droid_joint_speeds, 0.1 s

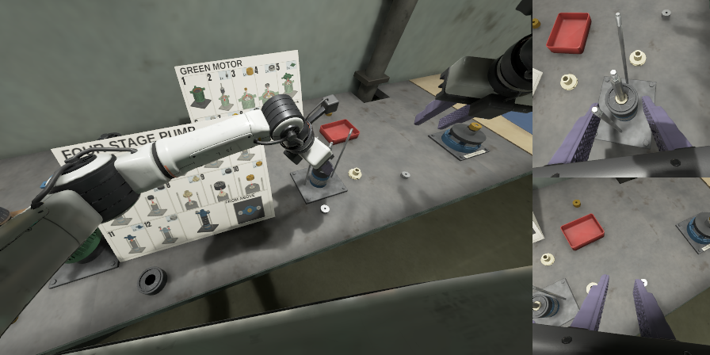R joints 35 76 -10 127 -116 103 59, 444 -436 266, 50 -25 -83, -45 -89 0, 38. L joints 71 -3 -78 80 -122 64 17, 485 -219 122, 27 -53 -81, -90 -44 -1, 63. Torso joints 387. Base. Camera 143 -12 528, 60 -10 -79, -16 -99 0

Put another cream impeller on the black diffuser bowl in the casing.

[0.91, -0.57, -1.12, -0.50, -0.52, 0.15, 0.13, 0.71, 0.18, 0.33, 0.18, 0.56, 0.18, 0.31, 0.15, 0.50, 0.003, 0.000, 0.000, 0.00]
